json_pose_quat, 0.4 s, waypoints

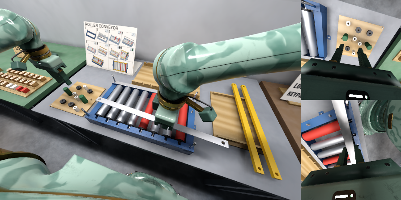R 337 17 154, 0 -2 -100, -100 9 0, 21. L 399 516 157, 0 0 -100, 1 100 0, 43. Base. Head 17 52. Camera 176 23 470, 59 18 -78, 30 -95 0
{"right": {"position": [0.337, 0.017, 0.154], "rotation": [0.008, 0.676, -0.737, 0.008], "gripper": 0.021}, "left": {"position": [0.399, 0.516, 0.157], "rotation": [0.001, -0.005, -1.000, -0.001], "gripper": 0.043}, "base": [0.000, 0.000, 0.000], "head": [0.302, 0.902]}

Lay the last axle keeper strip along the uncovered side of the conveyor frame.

{"right": {"position": [0.330, 0.075, 0.152], "rotation": [0.009, 0.704, -0.710, 0.007], "gripper": 0.000}, "left": {"position": [0.399, 0.515, 0.157], "rotation": [-0.003, -0.008, -1.000, 0.000]}, "base": [0.000, 0.000, -0.001], "head": [0.300, 0.902]}
